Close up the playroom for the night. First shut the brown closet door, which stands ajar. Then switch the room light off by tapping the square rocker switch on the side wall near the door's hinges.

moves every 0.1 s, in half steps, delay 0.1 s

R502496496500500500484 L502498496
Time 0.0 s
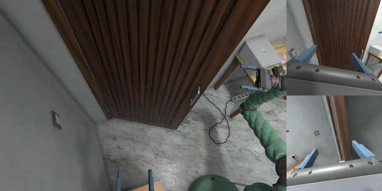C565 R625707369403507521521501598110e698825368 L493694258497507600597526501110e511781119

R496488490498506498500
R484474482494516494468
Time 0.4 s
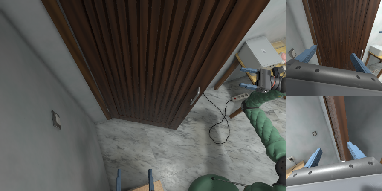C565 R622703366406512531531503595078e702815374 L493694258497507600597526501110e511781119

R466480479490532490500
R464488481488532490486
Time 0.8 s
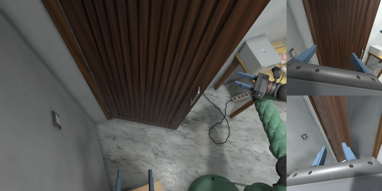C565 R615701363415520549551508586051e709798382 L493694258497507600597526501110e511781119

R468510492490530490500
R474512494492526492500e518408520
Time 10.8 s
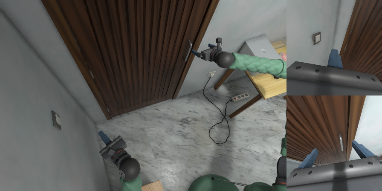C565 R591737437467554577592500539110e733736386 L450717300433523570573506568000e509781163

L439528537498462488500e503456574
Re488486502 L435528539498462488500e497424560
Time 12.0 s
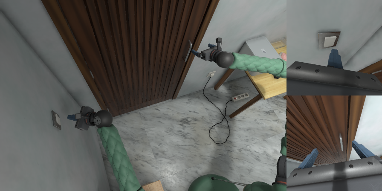C565 R591737437467554577592500539110e733735385 L404735322411542516518500598000e516734203

L492500496e525498548
L500498496
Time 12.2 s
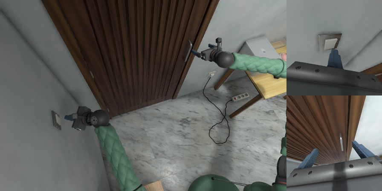C565 R591737437467554577592500539110e733735385 L401735322411542516517501598000e518732206

hold
hold
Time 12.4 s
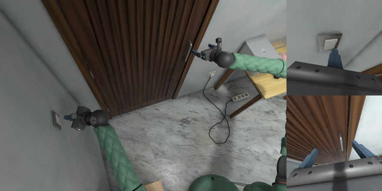C565 R591737437467555577592500539110e733736385 L401735322411542516518501598000e518731206

hold
L498496494
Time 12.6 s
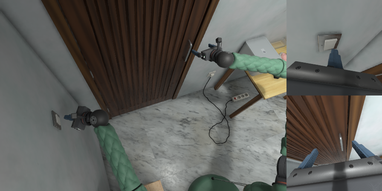C565 R591737437467554577592500539110e733736385 L401735322411542516518501598000e518731206

L494498494e523498544
L492498492e523494544
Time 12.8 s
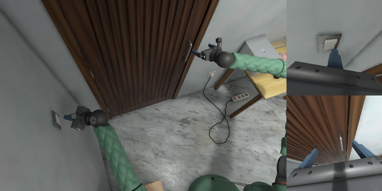C565 R591737437467554577592500539110e733736385 L400735322411542516518501598000e518731207

L492494492e525496544
L494496492
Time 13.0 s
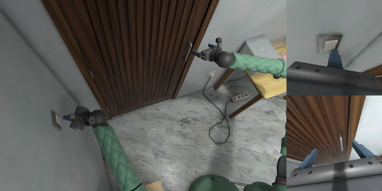C565 R591737437467554577592500539110e733735385 L399735321411542516517501598000e519730207

L494498492
L492500490
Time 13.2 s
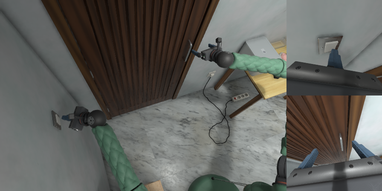C565 R591737437467554577592500539110e733735385 L397735321411542516518501598000e519729208

L494498490
L494496490
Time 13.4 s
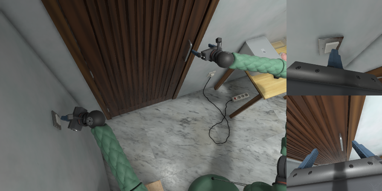C565 R591737437467554577592500539110e733735385 L396735321411542516518501598000e520729209

L492496490
L494496490
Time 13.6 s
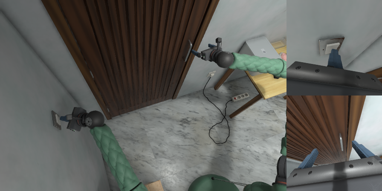C565 R591737437467554577592500539110e733735385 L395735320411542516518500598000e520729209

L496498490
L494498490
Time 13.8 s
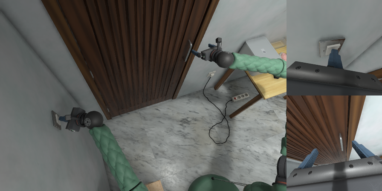C565 R591737437467554577592500539110e733735385 L394735320411542516518501598000e520729210

L494498490
L492498490
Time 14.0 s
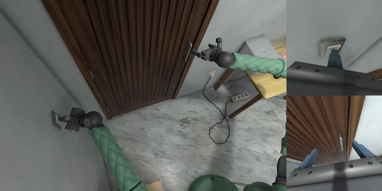C565 R592737437467554577592500539110e733735385 L394735320411542516518501598000e520729210

L488498488
R500496496 L506498492
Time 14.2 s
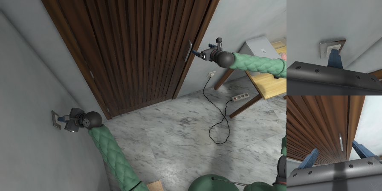C565 R592737437467554577592500539110e733735385 L393735319411542516518501598000e521729212

L510498494
hold
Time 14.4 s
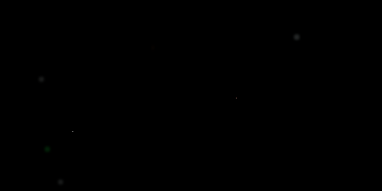C565 R591737437467555577592500539110e733735385 L393735319411542516517501598000e520729210

hold
R504496498
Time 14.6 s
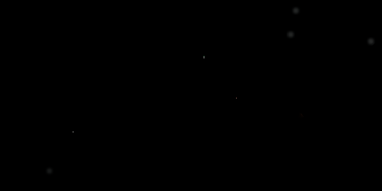C565 R591737437467554577592500539110e733735385 L393735319411542516517501598000e520729210

hold
L512496498
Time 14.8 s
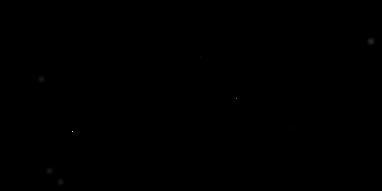C565 R591737437467554577592500539110e733735385 L393735319411542516518501598000e520729210

L532498506
L556496507502500500540
